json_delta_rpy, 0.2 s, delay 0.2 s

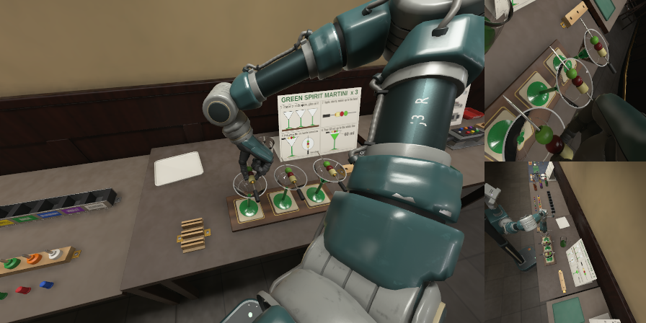R 346 -265 1036, -14 30 -94, -42 -88 -21, 6, tips 16 33 124, 16 62 125, 7 45 63, -10 43 55, -22 42 50. Base. Head -38 46. Camera 116 -54 1419, 55 -43 -72, -61 -79 0

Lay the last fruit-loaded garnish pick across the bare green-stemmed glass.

{"arm": {"position": {"x": -0.1, "y": -0.1, "z": -10.2}, "grip": 0.00}}
